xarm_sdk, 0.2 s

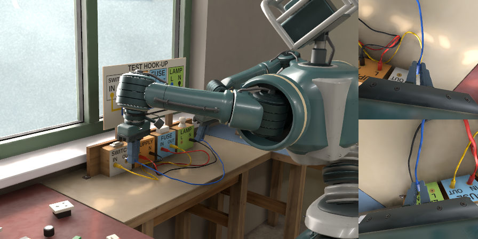R 534 -184 63, 32 -1 -95, 2 100 0, 10. L 525 190 75, 5 0 -100, -10 99 -1, 10. Base. Camera -407 1124 554, 60 -76 -25, -78 -63 3
right.set_servo_cartesian([534.2, -183.9, 62.9, 179.9, 18.5, 178.8])
right.set_gripper_position(74)
left.set_servo_cartesian([524.9, 190.1, 75.3, -179.6, 2.6, -174.1])
left.set_gripper_position(76)
base.move(0.0, 0.0, 0.0)

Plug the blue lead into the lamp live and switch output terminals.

right.set_servo_cartesian([533.9, -184.1, 62.8, 179.9, 18.5, 178.8])
right.set_gripper_position(0)
left.set_servo_cartesian([538.1, 182.6, 62.3, -179.8, 3.0, -179.1])
left.set_gripper_position(0)
